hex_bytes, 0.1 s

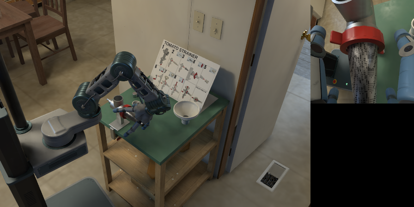R -124 1150 1191, -62 71 32, 76 66 1, 160, tips 0 -99 156, 91 0 158, 0 91 158, -91 0 158. Base. Camera 2031, 0 66 75, 100 0 0

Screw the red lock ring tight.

8017FA768800800800000800800800800800800800800800800800800800800800
